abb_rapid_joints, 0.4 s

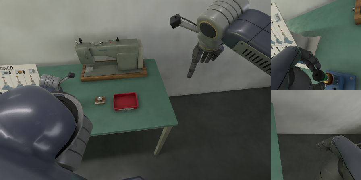R joints -1 106 -82 72 67 -92 71, 539 83 444, 0 0 -100, 100 0 0, 96, tips 15 -12 123, 21 106 124, 4 106 125, -13 107 122, -28 104 102. L joints -61 -49 100 85 21 -68 47, 227 684 139, -1 0 -100, -14 -99 1, 29, tips 15 -25 124, 24 -69 125, 7 -70 126, -10 -42 58, -22 -41 52. Torso joints 693. Camera 96 47 751, 53 38 -76, 58 -82 0
T_ROB_R: MoveAbsJ [-1.1,105.7,-81.8,72.2,67.0,-91.5,71.4], vmax, fine, tool0;
T_ROB_R: g_MoveTo 96.0;
T_ROB_R: Set_thumb [14.9,-12.0,123.1];
T_ROB_R: Set_index [21.1,105.6,124.2];
T_ROB_R: Set_middle [3.9,106.3,125.3];
T_ROB_R: Set_ring [-12.5,106.7,121.6];
T_ROB_R: Set_little [-28.1,104.3,102.2];
T_ROB_L: MoveAbsJ [-61.3,-48.6,100.1,85.0,21.4,-68.1,47.2], vmax, fine, tool0;
T_ROB_L: g_MoveTo 29.4;
T_ROB_L: Set_thumb [15.3,-25.3,124.3];
T_ROB_L: Set_index [24.1,-69.2,125.2];
T_ROB_L: Set_middle [6.5,-70.1,125.5];
T_ROB_L: Set_ring [-9.9,-41.8,57.6];
T_ROB_L: Set_little [-21.9,-40.5,52.0];
Set_torso [693.3];

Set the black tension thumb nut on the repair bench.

T_ROB_R: MoveAbsJ [-1.2,105.7,-81.7,72.0,67.0,-91.5,71.2], vmax, fine, tool0;
T_ROB_L: MoveAbsJ [-55.2,-57.0,96.3,76.7,63.5,-51.7,-11.3], vmax, fine, tool0;
T_ROB_L: g_MoveTo 31.1;
T_ROB_L: Set_thumb [15.3,-23.9,124.3];
T_ROB_L: Set_index [24.1,-69.4,125.2];
T_ROB_L: Set_middle [6.5,-70.4,125.5];
T_ROB_L: Set_ring [-9.9,-40.9,64.1];
T_ROB_L: Set_little [-21.3,-39.2,59.1];
Set_torso [692.4];
